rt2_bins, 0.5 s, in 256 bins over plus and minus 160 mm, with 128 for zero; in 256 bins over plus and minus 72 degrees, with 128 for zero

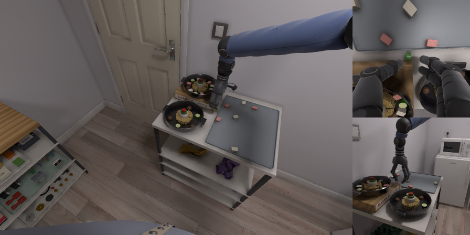R 883 21 79, 0 0 -100, -97 24 0, 39, tips 0 -31 177, 15 30 178, -15 30 178. Camera 133 22 739, 63 22 -75, 32 -95 0

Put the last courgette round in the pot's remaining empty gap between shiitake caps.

0 129 126 128 128 128 129 190 128 128 128 128 128 128 128 128 128
